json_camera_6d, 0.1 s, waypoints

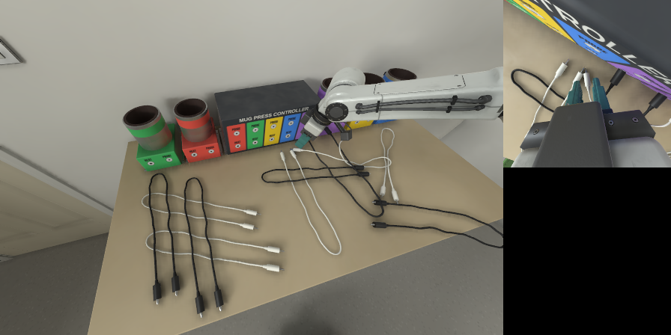R 180 -93 603, -21 44 87, 57 -67 48, 23. Base. Head -14 54. Camera 496, 0 -58 -81
{"arm": {"position": [0.180, -0.093, 0.603], "rotation": [-0.793, -0.599, 0.110, 0.571, -0.668, 0.478], "gripper": 0.023}, "base": [0.000, 0.000, 0.000], "head": [-0.252, 0.949]}

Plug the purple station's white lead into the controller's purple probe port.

{"arm": {"position": [0.180, -0.074, 0.630], "rotation": [-0.779, -0.625, 0.052, 0.569, -0.669, 0.477], "gripper": 0.023}, "base": [0.000, 0.000, 0.000], "head": [-0.254, 0.950]}
